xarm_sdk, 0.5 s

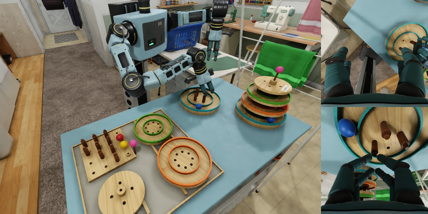R 507 -50 95, 31 27 -91, -66 75 0, 10, tips 19 -13 131, 19 13 131, -19 9 131, -19 -8 131. L 425 137 223, 0 0 -100, 41 -91 0, 112, tips 19 66 131, 19 -66 131, -19 -66 131, -19 66 131. Base. Camera 728 -740 555, -48 61 -63, 80 60 -3
right.set_servo_cartesian([507.4, -49.7, 94.8, -180.0, 24.1, -139.0])
right.set_gripper_position(73)
right.move_thumb(18.5, -12.7, 131.1)
right.move_index(18.6, 13.1, 131.4)
right.move_middle(-18.6, 8.6, 130.5)
right.move_ring(-18.6, -8.4, 130.5)
left.set_servo_cartesian([425.4, 136.8, 223.5, -179.9, 0.0, 24.0])
left.set_gripper_position(850)
left.move_thumb(18.6, 66.1, 131.0)
left.move_index(18.6, -66.1, 131.0)
left.move_middle(-18.6, -66.1, 131.0)
left.move_ring(-18.6, 66.1, 131.0)
base.move(0.0, 0.0, 0.0)

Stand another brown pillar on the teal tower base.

right.set_servo_cartesian([491.3, -134.2, 137.0, -180.0, 24.2, -152.7])
right.set_gripper_position(165)
right.move_thumb(18.5, -18.8, 131.2)
right.move_index(18.6, 19.3, 131.4)
right.move_middle(-18.6, 17.7, 130.5)
right.move_ring(-18.6, -17.5, 130.5)
left.set_servo_cartesian([425.4, 136.8, 223.3, -179.9, 0.0, 24.0])
